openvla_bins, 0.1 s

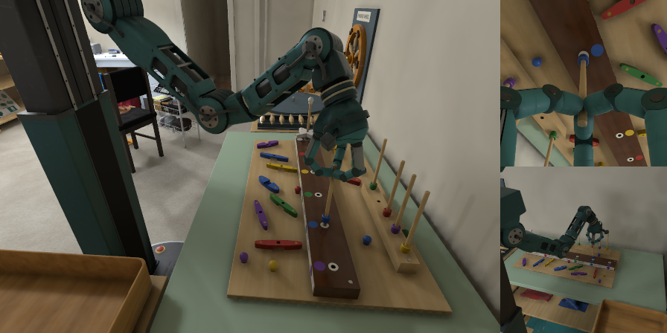R 169 20 554, 3 85 53, -52 -44 73, 3, tips 0 -10 135, 8 4 136, -9 5 136. Base. Camera 476, -1 -86 -51

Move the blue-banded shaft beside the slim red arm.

128 130 129 128 128 128 1 128 128 128 128 128 128 128 128 128 128 128 128
